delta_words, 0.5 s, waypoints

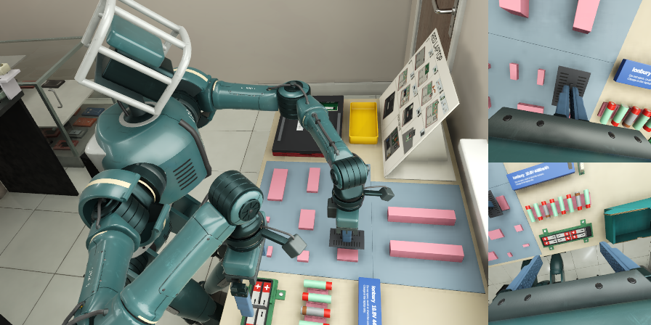R -74 612 390, -1 100 0, -21 0 -98, 110. L 132 809 614, 0 100 -1, -21 -1 -98, 5. Base. Camera 866, -10 66 75, 99 15 0

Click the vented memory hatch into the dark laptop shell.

R right 0 L right 14 up 5 away 184 tipaway 0 close 4 B500500500
